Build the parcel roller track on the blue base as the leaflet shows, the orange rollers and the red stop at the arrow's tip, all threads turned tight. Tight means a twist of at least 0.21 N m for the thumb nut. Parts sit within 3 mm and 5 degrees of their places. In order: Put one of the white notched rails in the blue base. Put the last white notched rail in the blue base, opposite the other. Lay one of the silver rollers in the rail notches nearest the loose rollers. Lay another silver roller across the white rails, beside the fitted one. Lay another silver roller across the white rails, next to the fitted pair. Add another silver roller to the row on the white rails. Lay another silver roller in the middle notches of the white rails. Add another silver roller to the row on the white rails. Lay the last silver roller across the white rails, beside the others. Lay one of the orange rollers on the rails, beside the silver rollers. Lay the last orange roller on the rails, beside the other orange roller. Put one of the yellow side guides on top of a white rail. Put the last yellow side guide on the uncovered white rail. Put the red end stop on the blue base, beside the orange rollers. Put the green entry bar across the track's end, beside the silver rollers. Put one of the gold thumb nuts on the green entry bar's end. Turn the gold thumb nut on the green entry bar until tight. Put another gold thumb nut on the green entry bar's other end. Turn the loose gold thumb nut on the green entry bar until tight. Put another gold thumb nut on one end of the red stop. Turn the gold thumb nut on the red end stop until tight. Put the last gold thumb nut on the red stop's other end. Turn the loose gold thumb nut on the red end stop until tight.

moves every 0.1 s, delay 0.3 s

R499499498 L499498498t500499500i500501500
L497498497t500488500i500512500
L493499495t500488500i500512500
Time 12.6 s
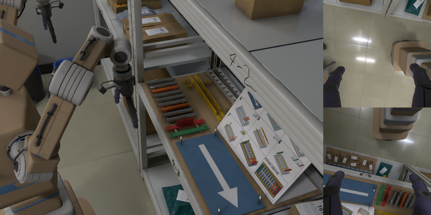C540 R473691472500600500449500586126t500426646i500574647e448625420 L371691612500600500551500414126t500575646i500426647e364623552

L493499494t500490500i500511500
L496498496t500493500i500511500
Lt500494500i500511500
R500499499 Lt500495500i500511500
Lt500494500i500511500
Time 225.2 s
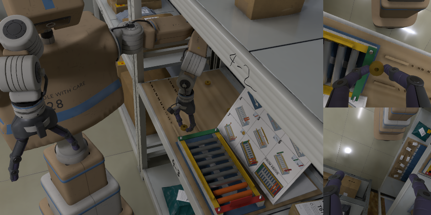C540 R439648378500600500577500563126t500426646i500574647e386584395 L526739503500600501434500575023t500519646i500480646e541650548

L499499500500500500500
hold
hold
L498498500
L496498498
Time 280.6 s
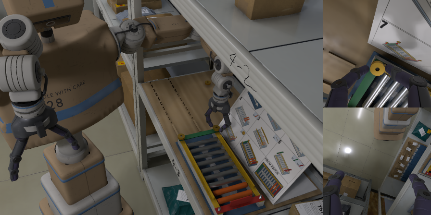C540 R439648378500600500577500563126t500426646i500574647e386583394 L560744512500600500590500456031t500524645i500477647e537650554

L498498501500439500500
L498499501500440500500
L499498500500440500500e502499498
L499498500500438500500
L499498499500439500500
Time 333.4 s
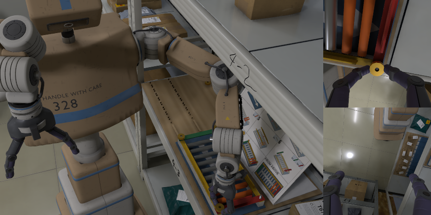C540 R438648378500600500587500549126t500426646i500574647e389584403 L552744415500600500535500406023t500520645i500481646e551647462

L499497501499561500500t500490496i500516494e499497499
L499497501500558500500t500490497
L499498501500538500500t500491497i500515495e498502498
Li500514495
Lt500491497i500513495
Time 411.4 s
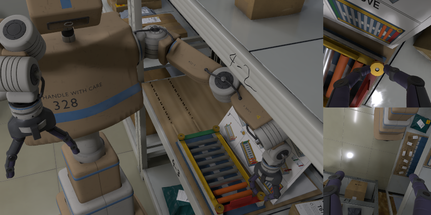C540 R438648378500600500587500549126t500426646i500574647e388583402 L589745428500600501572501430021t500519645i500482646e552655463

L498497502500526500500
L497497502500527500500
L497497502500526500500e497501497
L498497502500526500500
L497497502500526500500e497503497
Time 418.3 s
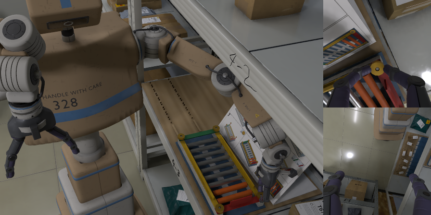C540 R438648378500600500587500549126t500426646i500574647e388583402 L589745428500600500492500400023t500521645i500481646e554652465

Lt500504500i500497500
L497498502t500506500i500494500
Lt500506500i500493500
Lt500503500
Lt500501501
L498494501
L498487501
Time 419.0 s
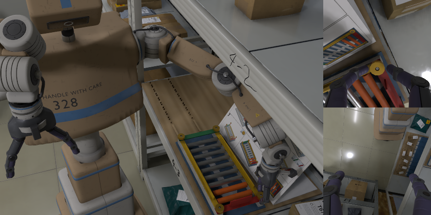C540 R438648378500600500587500549126t500426646i500574647e388583402 L589745428500600500492500400038t500528645i500473646e554651466

L495479501
L491472501
L483468498
L473468494
L468471492
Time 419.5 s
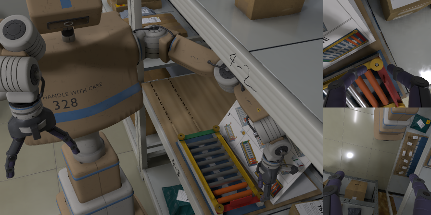C540 R438648378500600500587500549126t500426646i500574647e388583402 L588737427500600500492500400039t500528646i500472646e556645468

L469475492
L474480493
L479485495
L484489497
L489492498
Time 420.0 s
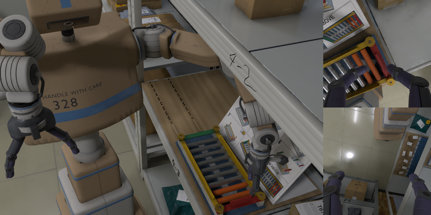C540 R438648378500600500587500549126t500426646i500574647e388583402 L576725423501600500492500400039t500528646i500472646e558636472

L493495499
hold
hold
hold
hold
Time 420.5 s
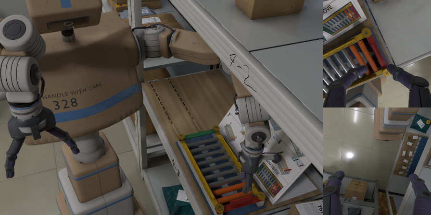C540 R438648378500600500587500549126t500426646i500574647e388583402 L570721421500600500492500400039t500528646i500472646e557633471

hold
L498498502
hold
hold
hold
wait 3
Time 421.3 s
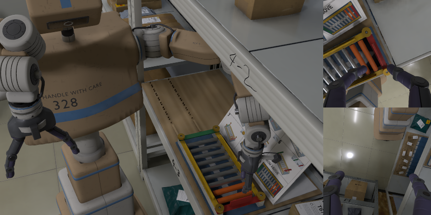C540 R438648378500600500587500549126t500426646i500574647e388583402 L570721422500600500492500400039t500528646i500472646e557633471

hold
hold
hold
hold
hold
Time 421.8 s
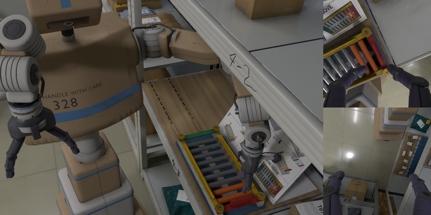C540 R438648378500600500587500549126t500426646i500574647e388583402 L570721422500600500492500400039t500528646i500472646e557633471

done
